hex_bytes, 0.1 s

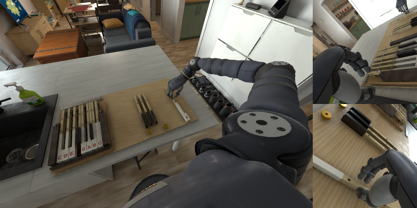R 110 540 483, -3 100 -1, -92 -4 -38, 13, tips 15 33 124, 24 61 125, 6 61 125, -10 41 66, -21 39 59. L -578 365 106, 25 90 35, -52 44 -73, 27, tips 15 -26 124, 24 -68 125, 6 -68 125, -10 -40 66, -21 -39 60. Base. Camera 1497, 0 79 62, 100 0 0

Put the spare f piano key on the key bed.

80A80482F800800800DC4800800800800800800800800800800800800800800800800800800800800800B76800800800800800800800800800800800800800800800800800800
